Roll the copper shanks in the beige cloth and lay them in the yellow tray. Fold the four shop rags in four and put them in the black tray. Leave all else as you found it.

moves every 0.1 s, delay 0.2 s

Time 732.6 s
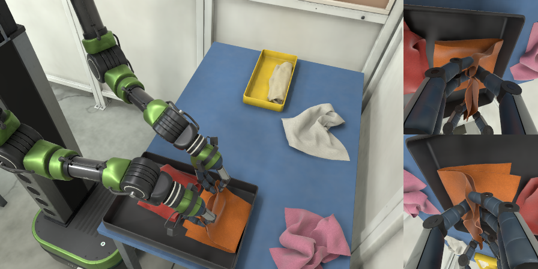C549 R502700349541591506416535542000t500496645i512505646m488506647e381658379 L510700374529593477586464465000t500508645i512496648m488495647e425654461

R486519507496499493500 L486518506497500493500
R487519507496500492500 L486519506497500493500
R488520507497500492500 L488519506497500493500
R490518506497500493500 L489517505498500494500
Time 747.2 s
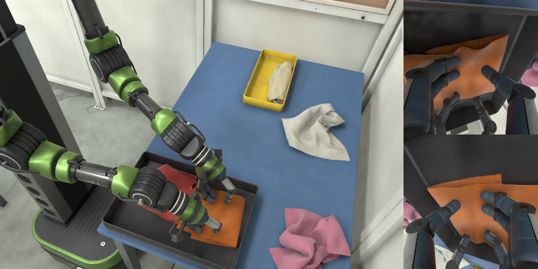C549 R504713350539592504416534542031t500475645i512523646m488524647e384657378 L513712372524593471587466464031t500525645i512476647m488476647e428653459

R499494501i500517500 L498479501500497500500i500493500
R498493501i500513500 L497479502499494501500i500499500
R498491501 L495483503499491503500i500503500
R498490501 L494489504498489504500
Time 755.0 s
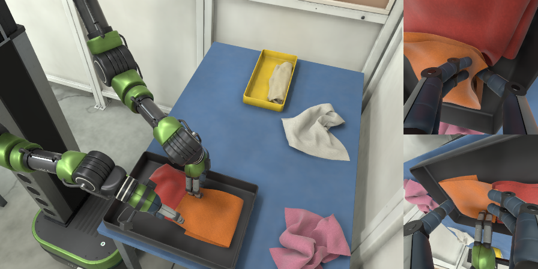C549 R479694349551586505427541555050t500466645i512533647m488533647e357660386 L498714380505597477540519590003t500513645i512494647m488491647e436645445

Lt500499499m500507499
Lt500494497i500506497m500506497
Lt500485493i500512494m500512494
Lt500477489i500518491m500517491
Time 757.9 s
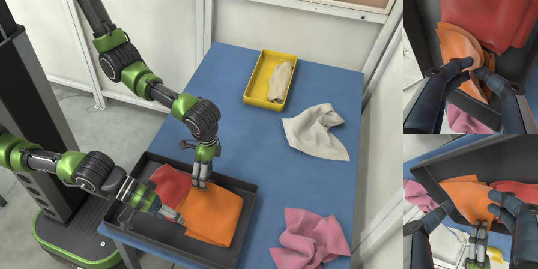C549 R479694349551586505427541555050t500466645i512533647m488533647e357660386 L500705379487584448537553576000t500512646i512496648m488496646e438648455

L502496500493501504500
L502496500493500504500
L502496500493501503500
L501497501494500503500
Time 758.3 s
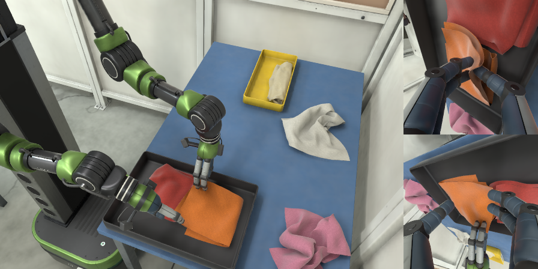C549 R479694349551586505427541555050t500466645i512533647m488533647e357660386 L501704379482580442535560572000t500512646i512496648m488496646e439648456

L500497501495501502500
hold
hold
hold
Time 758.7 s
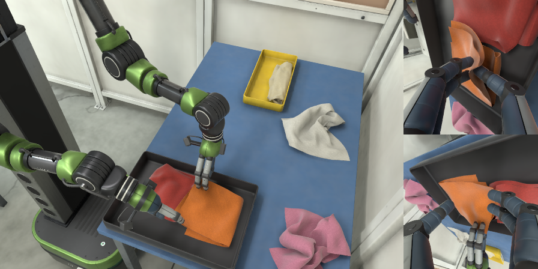C549 R479694349551586505427541555050t500466645i512533647m488533647e357660386 L501703379479575437533566568000t500512646i512496648m488496646e440648457

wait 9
L500499500499500501500
L501498500498500501500t500476488
L503497499497500501500
L504496499495500501500
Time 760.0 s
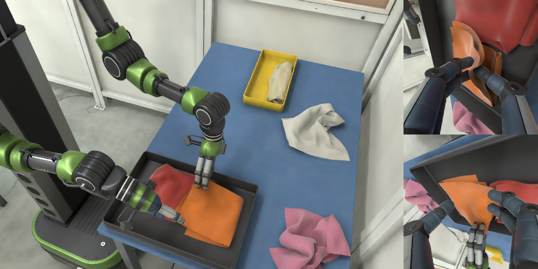C549 R479694349551586505427541555050t500466645i512533647m488533647e357660386 L501702379478574436533567566000t500512645i512496648m488496646e440648458

L504495498494500501500
L504495499494500502500
L504495498494500502500
L504495498494500502500
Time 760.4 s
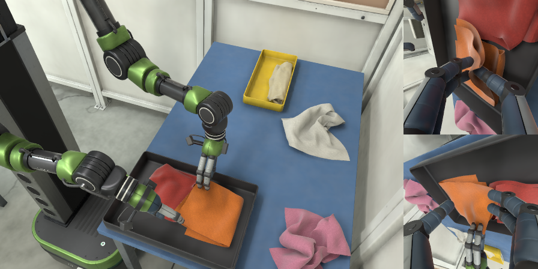C549 R479694349551586505427541555050t500466645i512533647m488533647e357660386 L502702378477571433532570563000t500512645i512496648m488496647e441648458

L504496498494500502500
L504496499494501501500
L504495498494501501500
L504495498494501501500
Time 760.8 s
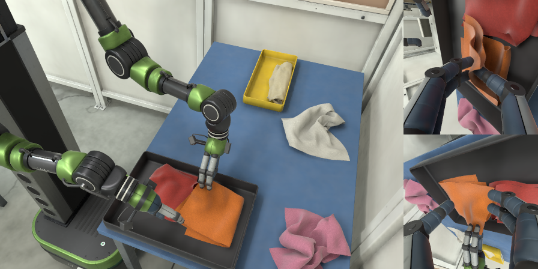C549 R479694349551586505427541555050t500466645i512533647m488533647e357660386 L504700377476565428530575558000t500512645i512496648m488496647e442648458

L504495498494500502500
L504495499494500502500
L504495498494500502500
L504495498494500501500
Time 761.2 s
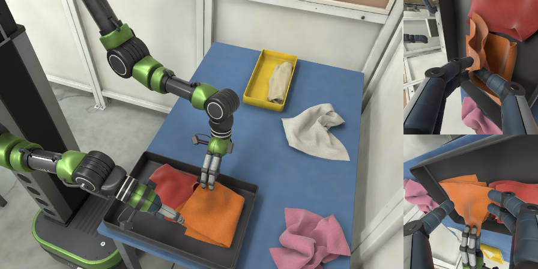C549 R479694349551586505427541555050t500466645i512533647m488533647e357660386 L505699376474560424530579553000t500512645i512496648m488496647e444647459

L504495498494500501500
L504495498494500501500
L504496499495500501500
L502497499496501501500
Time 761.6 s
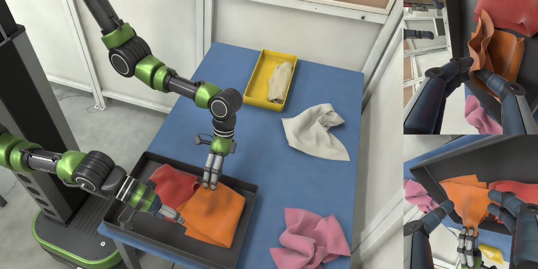C549 R479694349551586505427541555050t500466645i512533647m488533647e357660386 L507697375473554421528583548000t500512645i512496648m488496647e445647459

L501498500
hold
hold
hold
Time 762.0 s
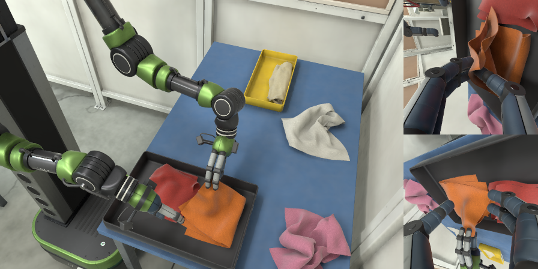C549 R479694349551586505427541555050t500466645i512533647m488533647e357660386 L508696375472550418527586543000t500512645i512496648m488496647e446646460

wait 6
R499500502499500499500 L499498500499500501500
R499502504498500498500 L499498500497500501500
R499504506497499498500 L500496500495500501500
R500505508496499497500 L500496500494500500500
R500506510495498496500 L500495500493501501500
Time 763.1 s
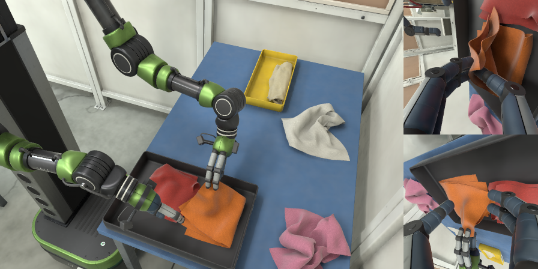C549 R479695350552585504427542554050t500466645i512533647m488533647e356660387 L508696374471548417527587542000t500512645i512496648m488496647e447646460

R500507510495498496500 L500495500493501501500
R499507510495498496500 L500495499493501501500
R499507510495498496500 L500495499493501501500
R499507510495499496500 L500495499493501501500
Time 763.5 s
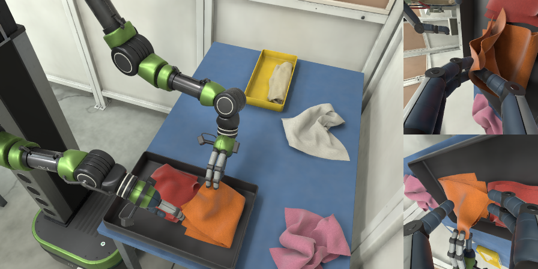C549 R480697353555583500428548551050t500466645i512533647m488533647e354659387 L508694374470542414526590535000t500512645i512496648m488496647e447646461

R499507510494499496500 L500494499492501501500
R500507510494498496500 L500495499492501501500
R500507510495498496500 L500495500492501501500
R500506510495498496500 L500495500493501501500
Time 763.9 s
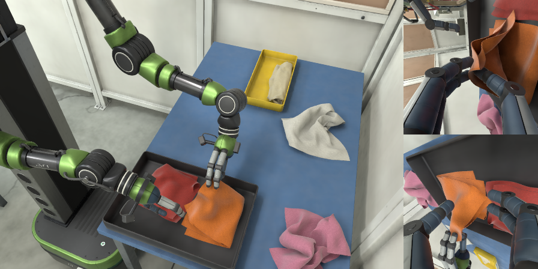C549 R480699356559581496429554546050t500466645i512533647m488533647e351659387 L509693373469534412525593527000t500512645i512496648m488496647e447646461

R500506510495498496500 L500495499493501500500
R499506509496498496500 L500495499494500500500
R499505508497498497500 L499496499495500500500
R499502505498499498500 L499497500
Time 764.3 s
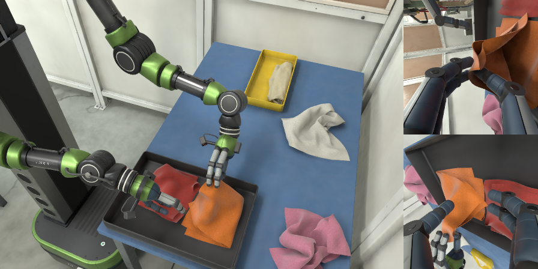C549 R480701358562578493431559542050t500466645i512533647m488533647e349659387 L509691373467527409525595519000t500512645i512496648m488496647e448646462

hold
hold
hold
hold
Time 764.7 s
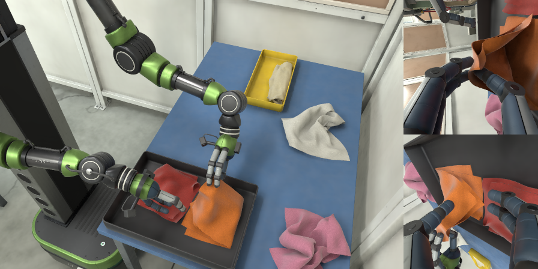C549 R480702360564576492432561539050t500466645i512533647m488533647e348659387 L509691373467524409525596516000t500512645i512496648m488496647e448646462

hold
hold
R499500500
R499500499
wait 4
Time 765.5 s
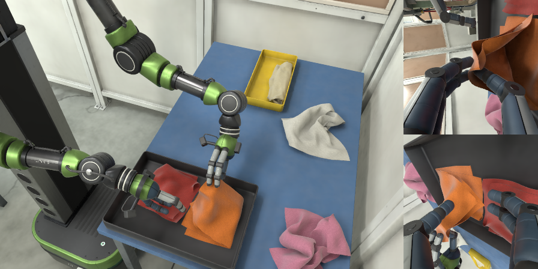C549 R480702359564576492432562539050t500466645i512533647m488533647e348659387 L509691373467524409525596516000t500512645i512496648m488496647e448646462

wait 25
R500499501t500495500i500505500m500505500 L499500501501500501500
R500499502499501499500t500492500i500508500m500508500 L499500501502500501500
R500498503 L498501501503501502500
R500498503498501499500 L497502501504501503500
R500498503499501499500 L497502501505501503500
R500498503499502499500 L497502502506500503500
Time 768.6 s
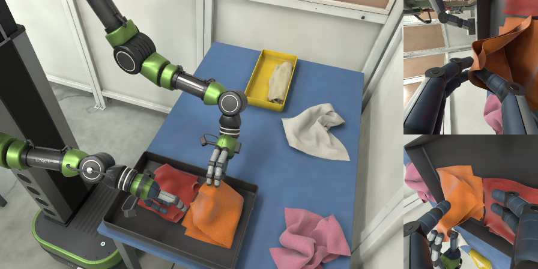C549 R480702360564576491432562540063t500459645i512540647m488539647e348659387 L509691373467525409523596517000t500512645i512496648m488496647e448646462

R499498504499502499500m500501500 L497502502506500503500
R499498504498502499500 L497503502506500503500
R500498504 L497503501506500503500
R500499503498502499500 L497503501506501504500
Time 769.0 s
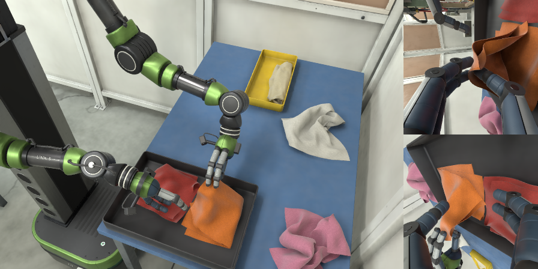C549 R480702361565575489434563540066t500458645i512541647m488541647e348659386 L508692373465529411520595523000t500512645i512496648m488496647e449645461

R500499503 L497503502506501504500
R500499504499502498500 L498502502506501503500
R500498504499501498500 L498502502506500503500
R500498504498501498500 L498502501506500503500
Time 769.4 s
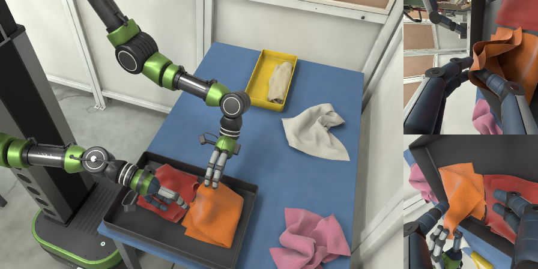C549 R481702362565575486435565540066t500458645i512541647m488541647e347659386 L507693374464533413516594529000t500512645i512496648m488496647e451644460

R500498503498501499500 L497502501506500503500
R500498504498502499500 L497503501506500503500
L497503502506500503500
R500498503499502499500 L497503502506501503500
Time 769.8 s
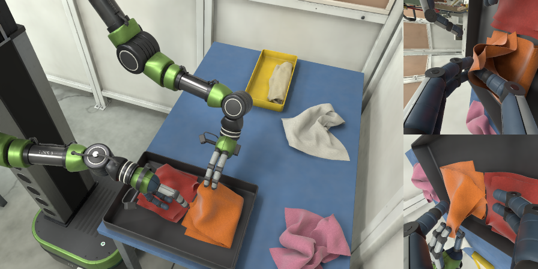C549 R481701363566573484437566540066t500458645i512541647m488541647e347659385 L507694374462538416513592536000t500512645i512496648m488496647e452643458

R500499503499502499500 L497502502506501503500
R500499504499502499500 L497502501506501503500
R500499504498501499500 L497502501506500504500
R500498504498501499500 L497503501506500504500
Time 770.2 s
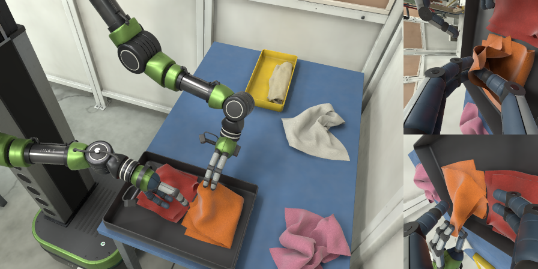C549 R481701363567572481438567540066t500458645i512541647m488541647e348659385 L506696375461542418510590542000t500512645i512496648m488496647e453641457

R500498504498501499500 L498502502506500503500
R500498504499502499500 L497503502506500503500
R500499503499502499500 L497503502506500503500
R500499503499502499500 L497503501506501503500
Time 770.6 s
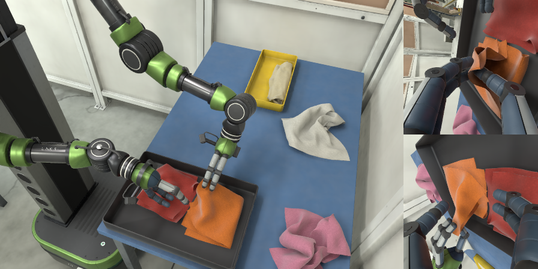C549 R481700364567571479439569540066t500458645i512541647m488541647e348659384 L506697375459546421507588548000t500512645i512496648m488496647e455639455

R500499503498501499500 L498502501505501503500
R499498504498501499500 L498502501505501503500
R499498504498501499500 L497503502506500503500
R499498504499502499500 L497502502506500503500
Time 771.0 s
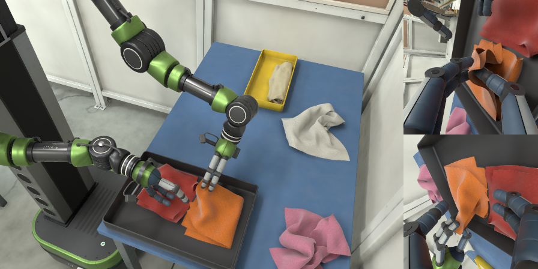C549 R482700365567570477441570540066t500458645i512541647m488541647e348659384 L505698375457550425504584553000t500512645i512496648m488496647e457637453

L497502502505500503500
R500499503499501499500 L498501501504500502500
hold
R500499501
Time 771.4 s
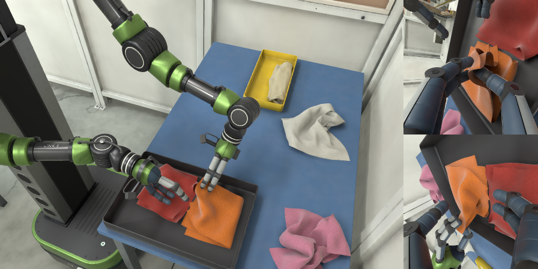C549 R482700366568569474442571540066t500458645i512541647m488541647e349659383 L504699376455553428501581559000t500512645i512496648m488496647e459635451

hold
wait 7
R499499500501501499500 L499498500499500500500
R499498500502503498500 L500497500498500500500
R499498500504504498500 L502494499497500499500
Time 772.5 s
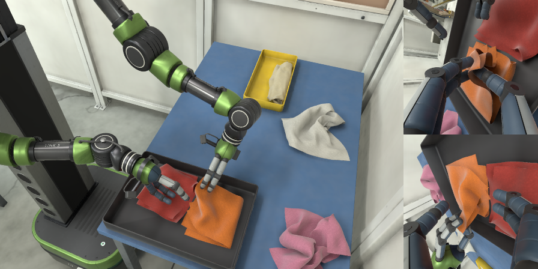C549 R482700367568569474443572540066t500458645i512541647m488541647e349659383 L504700376454554429500580560000t500512645i512496648m488496647e459634451

R499497500505506497500 L504492499496499499500
R499497500505507497500 L504491498495499498500
R499496500506507496500 L504490498494499498500
R499496500506507496500 L504490498494499498500
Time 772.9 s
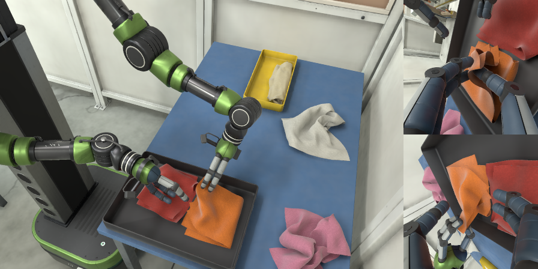C549 R482699366568568473446571544066t500458645i512541647m488541647e349659383 L505698375455552428501581558000t500512645i512496648m488496647e459634451

R499496499506507496500 L505490498494499498500
R499496499505507496500 L505490498494499499500
R499497499505507497500 L505490498495499499500
R500497500506507497500 L505490498495499499500
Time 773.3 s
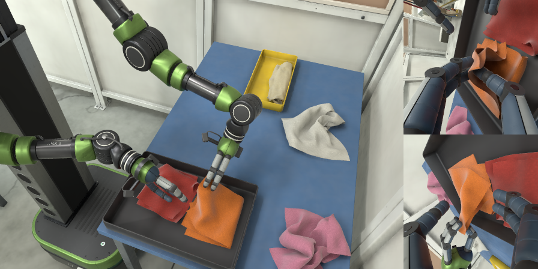C549 R482698366569567472453570553066t500458645i512541647m488541647e350659383 L507695374456548424502585553000t500512645i512496648m488496647e459636453

R500496500506507496500 L505490497495499498500
R499496500506507496500 L505490497494499498500
R499496499506507496500 L505490497494499498500
R499496499506507497500 L506490497494499498500
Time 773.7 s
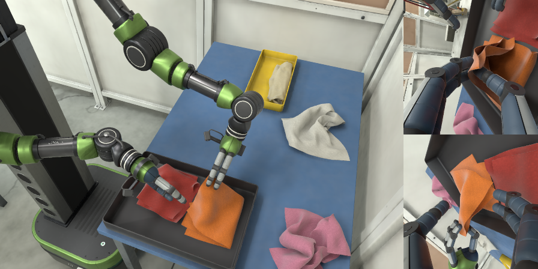C549 R482697366569566471460568561066t500458645i512541647m488541647e351659383 L509692373458544421502588548000t500512645i512496648m488496647e459636453

R499497500506507497500 L506490497495499498500
R499497500506508497500 L507489497495499498500
R499497500505508496500 L507489497495500498500
R499496499505507496500 L508488497495500498500
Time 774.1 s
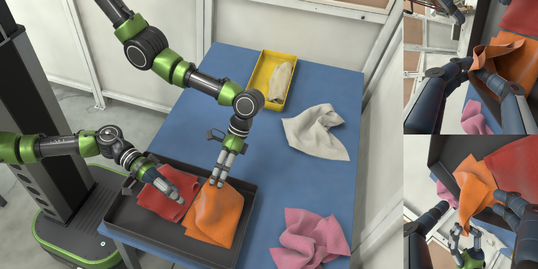C549 R482696365570565470468565568066t500458645i512541647m488541647e352659383 L511689372460540418504591542000t500512645i512496648m488496647e459636454

R499496499505507496500 L508489497496500498500
R499496499506507496500 L508488496496500498500
R499496500506507496500 L508488496496499498500
R499496500506507497500 L508488496495499498500
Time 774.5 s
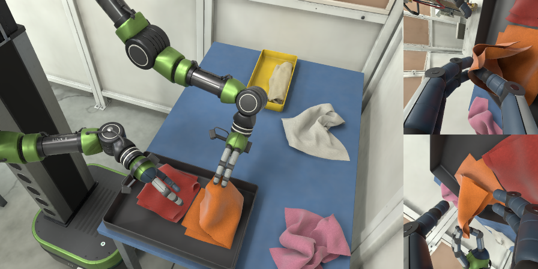C549 R482695365570564468477562575066t500458645i512541647m488541647e354659383 L514686371461537416506593537000t500512645i512496648m488496647e461635454

R500496500506507497500 L508489496495499498500
R500496499506507497500 L508488496495500498500
R499497499506507496500 L508488496496500498500
R499496499506507496500 L509488496496500498500
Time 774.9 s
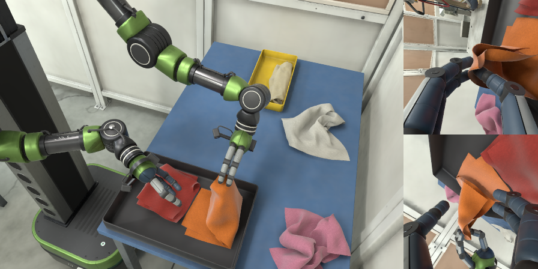C549 R482694365570563467485558580066t500458645i512541647m488541647e355660383 L517682369462533414507594533000t500512645i512496648m488496647e462634454

R499496500505507496500 L509488496496500498500
R499497500505506497500 L507490496496500498500
R499498500504505498500 L505492497
L503495499498500499500
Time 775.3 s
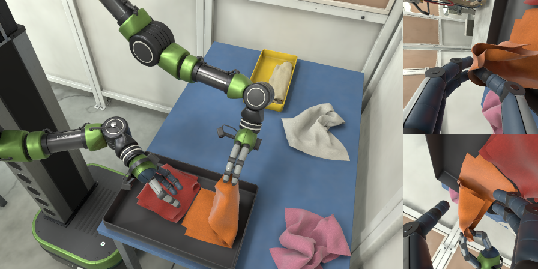C549 R482693364570563466494553585066t500458645i512541647m488541647e357660383 L520679368462530412509595528000t500512645i512496648m488496647e464631453

L501496500
R499499500
hold
hold
